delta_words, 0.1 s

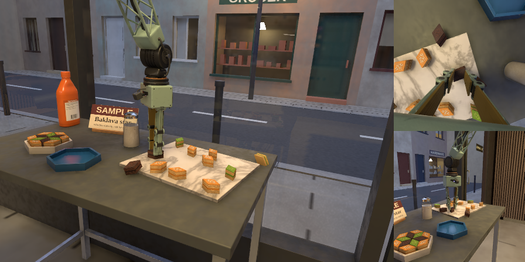R -142 363 989, 0 100 0, -50 0 87, 33. Base. Camera 420, 1 28 96, 100 -5 0

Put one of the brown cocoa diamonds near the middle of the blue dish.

R up 10 tipaway 0 B500500500
